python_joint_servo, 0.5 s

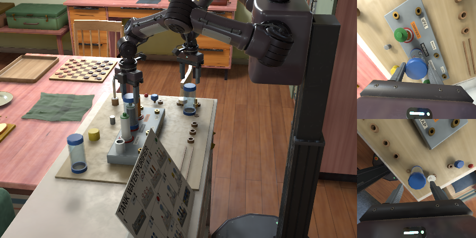R joints 113 47 -120 125 -71 5 105, 383 -183 179, 0 0 -100, 86 -51 0, 71. L joints 110 1 -132 65 -59 34 -146, 592 50 184, 0 0 -100, -85 53 0, 57. Torso joints 839. Base. Camera 179 1505 922, 13 -86 -49, -99 -15 0
right.servo_j([1.972, 0.827, -2.089, 2.188, -1.239, 0.096, 1.840])
right.gripper.move(0.071)
left.servo_j([1.911, 0.023, -2.298, 1.136, -1.032, 0.595, -2.542])
left.gripper.move(0.057)
torso.move(0.839)
base.move(0.000, 0.000, 0.000)

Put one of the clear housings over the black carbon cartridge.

right.servo_j([1.972, 0.827, -2.089, 2.189, -1.239, 0.095, 1.841])
left.servo_j([1.946, 0.009, -2.360, 1.167, -0.959, 0.634, -2.773])
left.gripper.move(0.067)
